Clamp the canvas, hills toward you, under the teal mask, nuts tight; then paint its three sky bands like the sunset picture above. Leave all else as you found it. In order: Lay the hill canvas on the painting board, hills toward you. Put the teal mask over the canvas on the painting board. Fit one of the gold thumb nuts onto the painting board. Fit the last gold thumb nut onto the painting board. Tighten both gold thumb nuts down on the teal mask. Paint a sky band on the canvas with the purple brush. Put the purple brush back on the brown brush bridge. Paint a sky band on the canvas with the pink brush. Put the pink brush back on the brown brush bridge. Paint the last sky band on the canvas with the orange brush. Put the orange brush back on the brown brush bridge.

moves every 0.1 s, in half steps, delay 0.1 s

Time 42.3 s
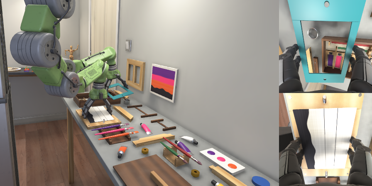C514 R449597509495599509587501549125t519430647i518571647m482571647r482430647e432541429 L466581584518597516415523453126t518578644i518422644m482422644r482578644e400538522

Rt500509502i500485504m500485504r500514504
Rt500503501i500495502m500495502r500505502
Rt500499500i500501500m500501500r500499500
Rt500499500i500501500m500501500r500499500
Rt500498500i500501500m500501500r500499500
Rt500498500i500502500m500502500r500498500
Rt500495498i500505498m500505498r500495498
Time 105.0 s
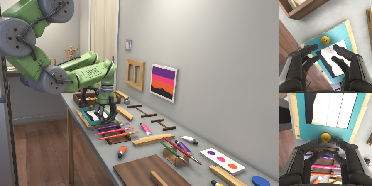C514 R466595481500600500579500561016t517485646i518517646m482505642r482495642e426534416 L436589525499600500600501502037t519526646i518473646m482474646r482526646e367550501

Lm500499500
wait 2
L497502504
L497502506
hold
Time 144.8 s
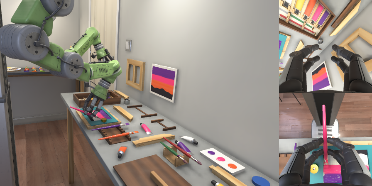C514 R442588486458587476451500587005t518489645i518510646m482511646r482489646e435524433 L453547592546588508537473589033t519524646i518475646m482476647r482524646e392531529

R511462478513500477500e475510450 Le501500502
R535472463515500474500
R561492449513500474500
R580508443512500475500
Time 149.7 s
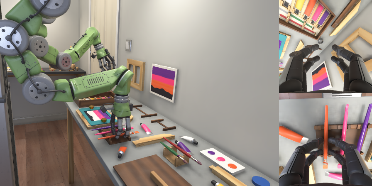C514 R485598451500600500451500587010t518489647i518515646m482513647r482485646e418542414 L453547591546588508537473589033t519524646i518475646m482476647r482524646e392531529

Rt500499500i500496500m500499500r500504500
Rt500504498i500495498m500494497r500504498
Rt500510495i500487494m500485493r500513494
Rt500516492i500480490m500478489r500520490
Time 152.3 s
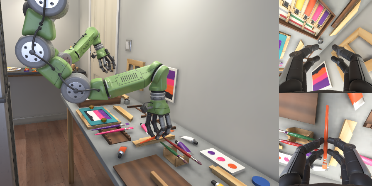C514 R527589435511599490430515570005t518491646i518512646m482510646r482488646e447542423 L453547591546588508537473589033t519524646i518475646m482476647r482524646e392531529

R549492405481468490500
R551490411480468488500
R560488417478468489500
R574486426477468492500
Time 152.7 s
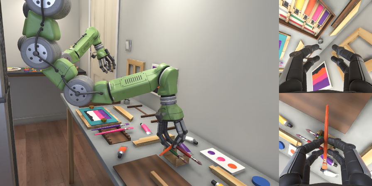C514 R539588416520596482418527551005t518491646i518512646m482510646r482488646e451544421 L453547591546588508537473589033t519524646i518475646m482476647r482524646e392531529

R585486434478470494500
R594486438480472493500
R596486441480474493500
R595484444478474494500
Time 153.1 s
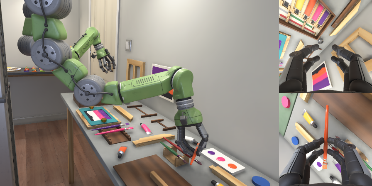C514 R557585402529592474411536528005t518491646i518512646m482510646r482488646e462542419 L453547591546588508537473589033t519524646i518475646m482476647r482524646e392531529

R596482446477474495500
R593486449477476495500
R586494453476478493500
R554514473474490489500
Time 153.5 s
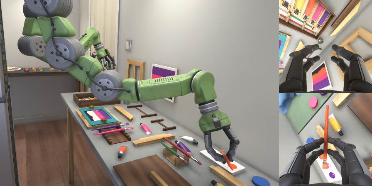C514 R577583390537587466409541506005t518491646i518512646m482510646r482488646e477535416 L453547591546588508537473589033t519524646i518475646m482476647r482524646e392531529

R520534491475500484500
R495542507480506484500
R489538508482506484500
R490522507
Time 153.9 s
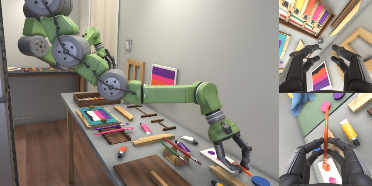C514 R584588387544577454413548497005t518491646i518512646m482510646r482488646e479536418 L454547591546588508537473589033t519524646i518475646m482476647r482524646e392531528

hold
hold
hold
R503480496506496506500
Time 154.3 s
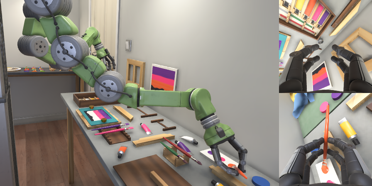C514 R583590387547573450415552496005t518491646i518512646m482510646r482488646e477538419 L453547591546588508537473589033t519524646i518475646m482476647r482524646e392531528

R505458493514492513500
R495442498520492516500
R470450512523496517500
R437472530519506515500
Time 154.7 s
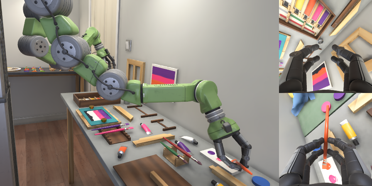C514 R584584387543580458411546497005t518491646i518512646m482510646r482488646e479535417 L454547591546588508537473589033t519524646i518475646m482476647r482524646e392531529

R411494546516514512500
R399506557512518509500
R397506558509518509500
R397506558509520509500
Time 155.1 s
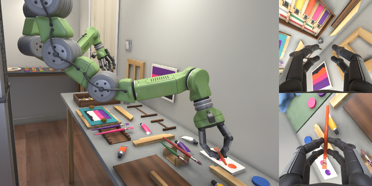C514 R568582396534588465408538508005t518491646i518512646m482510646r482488646e470538418 L453547591546588508537473589033t519524646i518475646m482476647r482524646e392531528

R397506558510520510500
R400506559510520510500
R401506561507520510500
R405506568508522511500
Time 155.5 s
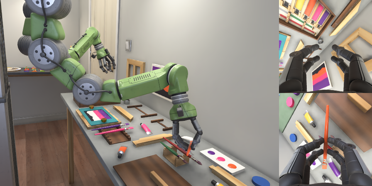C514 R547583408524591468408532522005t518491646i518512646m482510646r482488646e457542421 L453547591546588508537473589033t519524646i518475646m482476647r482524646e392531529

R414506576508524511500
R421504584508524511500i500479490m500480490r500521490
R424504587508522511500
R420504582508522511500
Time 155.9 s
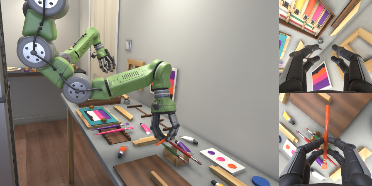C514 R529584423513594470411525538005t518491646i518512646m482510646r482488646e447542424 L453547591546588508537473589033t519524646i518475646m482476647r482524646e392531529

R414502576506522511500
R406502569506520511500e467494502 Le500498500
R399500562506518511500e460482494 Le500500500
R395502550503518510500
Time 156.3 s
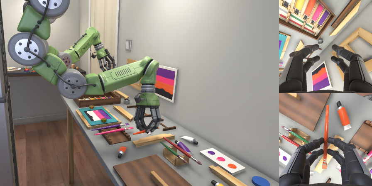C514 R512584440503596473416517551005t518491646i518512646m482510646r482488646e441539425 L453547591546588508537473589033t519524646i518475646m482476647r482524646e392531528

R390500541503518510500
R386502533503516510500
R386500530503516510500
R389500535503518510500
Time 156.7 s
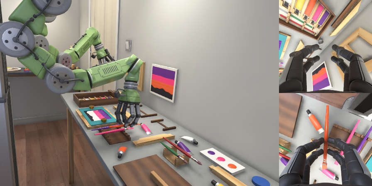C514 R489584449495597475421512560005t518491646i518512646m482510646r482488646e430533421 L453547591546588508537473589033t519524646i518475646m482476647r482524646e392531529

R391498543503520510500
R397498554502520512500
R401498561502520512500e502482495
R403498564502520512500e507494501
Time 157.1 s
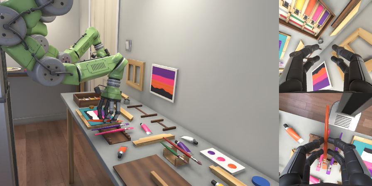C514 R467584458486596477428506570005t518491646i518512646m482510646r482488646e424526415 L453547591546588508537473589033t519524646i518475646m482476647r482524646e392531529

R403498564500522512500e510500506
R404496566500522512500e512502514
R406498565500520513500e513504520
R423506555496518518500
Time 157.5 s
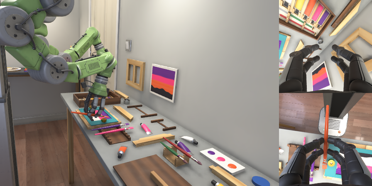C514 R448584472476595480439502579005t518491646i518512646m482510646r482488646e426526416 L453547591546588508537473589033t519524646i518475646m482476647r482524646e392531529

R444518544492514523500
R474528528490508524500
R497530515491504521500
R510520506494502515500
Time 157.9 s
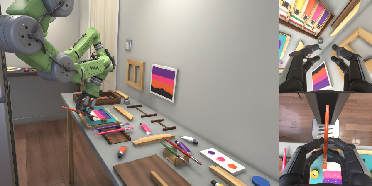C514 R436587481462590477446498584005t518491646i518512646m482510646r482488646e430526424 L453547591546588508537473589033t519524646i518475646m482476647r482524646e392532529

R513506507
R503500514
R488502525
R472502545
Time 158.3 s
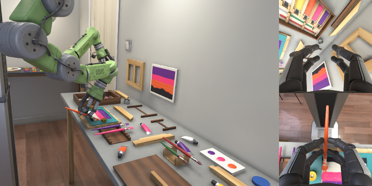C514 R437589484456587476447497584005t518491646i518512646m482510646r482488645e433526430 L453547591546588508537473589033t519524646i518475646m482476647r482524646e392532529

R460500565
R454500582
R451500586
R452500583
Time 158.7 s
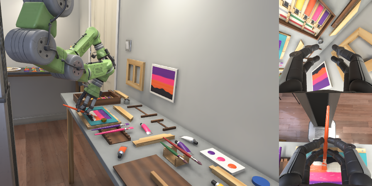C514 R430589496457587475447498585005t518491646i518512646m482510646r482488646e434526439 L453547591546588508537473589033t519524646i518475646m482476647r482524646e392532529

R456498574
R466498555
R475500534
R478500510
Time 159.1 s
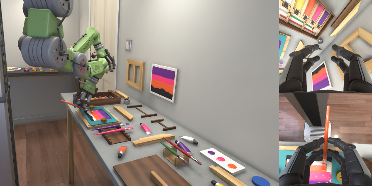C514 R422589512457587475447498584005t518491646i518512646m482510646r482488646e434525452 L453547592546588508537473589033t519524646i518475646m482476647r482524646e392532529

R476500490i500478488m500481491
R486500471
R501500461
R517500456
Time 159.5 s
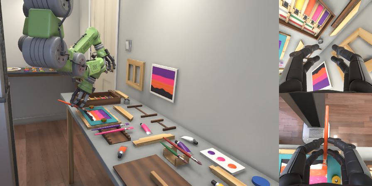C514 R418589512457587476447497585005t518491646i518512646m482510646r482488645e433525451 L453547592546588508537473589033t519524646i518475646m482476647r482524646e392532529

R526500461
R527500462
R525502462
R525502462
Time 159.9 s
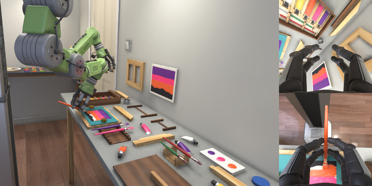C514 R422589504457587476447497584005t518491646i518512646m482511646r482489645e433526444 L453547591546588508537473589033t519524646i518475646m482476647r482524646e392532529

R527500462e503506476
R527500462 Le499494498
R525500462
R519500460
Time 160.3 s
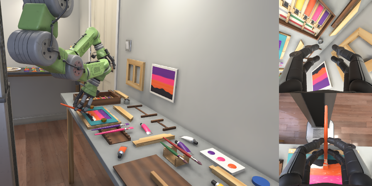C514 R427589497456587476447496584005t518491646i518512646m482511646r482489645e433526438 L453547591546588508537473589033t519524646i518475646m482476647r482524646e392531529

R513502457
R512500455
R516500457
R516502459
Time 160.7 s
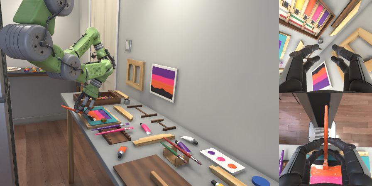C514 R431589489456587476447496584005t518491646i518512646m482511646r482489645e432526432 L453547592546588508537473589033t519524646i518475646m482476647r482524646e392531528

R515502460
R509500470
R504496482499500498500
R496480489504500491500e489504476
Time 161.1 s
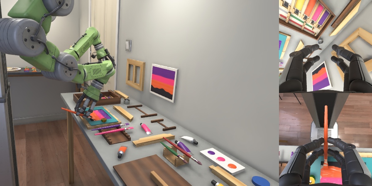C514 R434589482456587476447496584005t518491646i518512646m482511646r482489645e431525426 L453547591546588508537473589033t519524646i518475646m482476647r482524646e392531528

R496464489508500482500
R518462474514500476500
R549472460513502474500
R575494445513502477500
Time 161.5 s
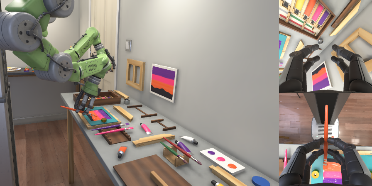C514 R435583479467592482446497584005t518491646i518512646m482511646r482489645e428525419 L453547592546588508537473589033t519524646i518475646m482476647r482524646e392531529

R591508441509500479500
R599514439508500482500
R602514440508500482500
R603516446510502481500
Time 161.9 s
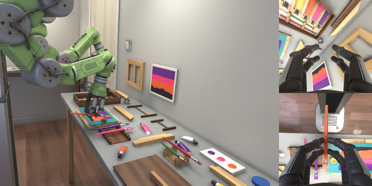C514 R453584468480597490447498585005t518491646i518512646m482511646r482489645e422529411 L453547591546588508537473589033t519524646i518475646m482476647r482524646e392531529

R605516450507502480500
R609514457507500480500
R603512462507500483500
R568508474505500488500
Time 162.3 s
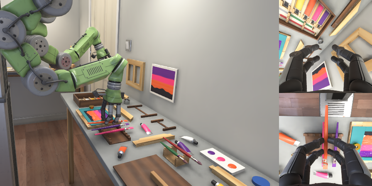C514 R475587458492600496448499585005t518491646i518512645m482511646r482489645e420536413 L453547591546588508537473589033t519524646i518475646m482476647r482524646e392531529

R528502489
hold
hold
R499500498499500498500
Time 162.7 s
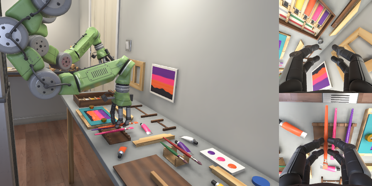C514 R484588455497600499448500585005t518491646i518512645m482511646r482489645e422538415 L453547591546588508537473589033t519524646i518475646m482476647r482524646e392531529

hold
R511512494501500497500
R531532486503500496500
R524544478504500495500
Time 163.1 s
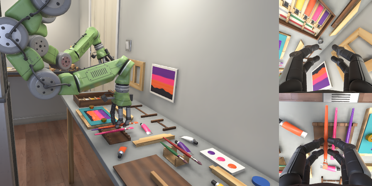C514 R485589455498600498448500585005t518491646i518512645m482511646r482489645e422539415 L453547591546588508537473589033t519524646i518475646m482476647r482524646e392531529

R496544475
R475532479
R480514488
hold
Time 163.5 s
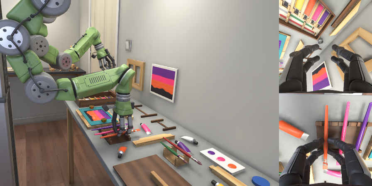C514 R486597451500600500448500585005t518491646i518512645m482511646r482489645e419542414 L453547591546588508537473589033t519524646i518475646m482476647r482524646e392531529

R499500498
hold
Rt500508497i500489496m500489496r500510496
Rt500499500i500499500m500499500r500501500
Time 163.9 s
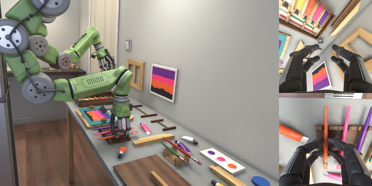C514 R485598450500600500448500585005t518491646i518512645m482511646r482489645e418542413 L453547591546588508537473589033t519524646i518475646m482476647r482524646e392531529

Ri500501500m500501500r500499500
Rt500499500i500501500m500501500r500499500
Rt500499499i500502499m500502499r500499499
Rt500498499i500502499m500502499r500498499
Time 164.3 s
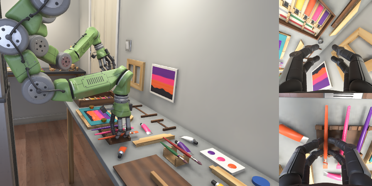C514 R485598450500600500448500585009t518489646i518514646m482513647r482487646e418542413 L453547591546588508537473589033t519524646i518475646m482476647r482524646e392531529

Rt500489500i500509500m500509500r500491500
Rt500489501i500510501m500509501r500490501
Ri500507501r500493501
Rm500504500
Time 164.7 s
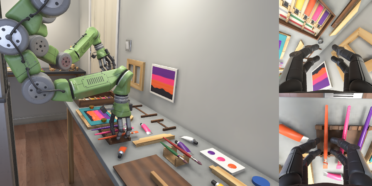C514 R485598450500600500448500585027t518479646i518522646m482521647r482479646e418542413 L453547591546588508537473589033t519524646i518475646m482476647r482524646e392531529

hold
Rt500499500r500499500
R503488501
R506466503
R515446508503500496500
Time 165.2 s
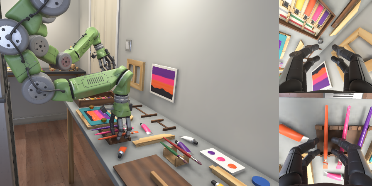C514 R485597451500600500448500585031t518477647i518523646m482523646r482477646e418542414 L453547591546588508537473589033t519524646i518475646m482476647r482524646e392531529

R527434512504500491500
R536428517508500485500
R541424521510500481500
R538422520512500480500e515496508
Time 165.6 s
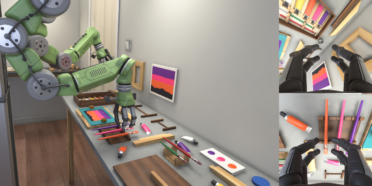C514 R491584453506600503448501585031t518477647i518523646m482523646r482477646e421539415 L453547591546588508537473589033t519524646i518475646m482476647r482524646e392531529

R534422516512500480500e513496507
R525432509508500482500e509494504
R519444506508500485500e505494502
R511466503506500490500e503498501
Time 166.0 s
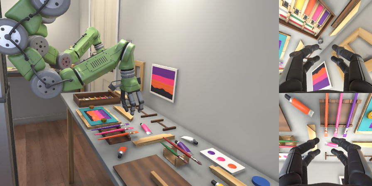C514 R499569457520597511448501585031t518477647i518523646m482523646r482477646e424538417 L453547591546588508537473589033t519524646i518475646m482476647r482524646e392531529

Re502500499
R500496500
hold
hold
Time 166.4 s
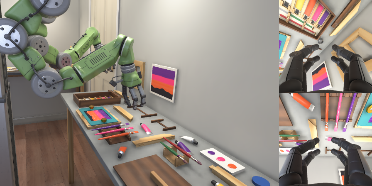C514 R500564458524596513448502585031t518477647i518523646m482523646r482477646e424537417 L453547591546588508537473589033t519524646i518475646m482476647r482524646e392531529

hold
hold
hold
hold
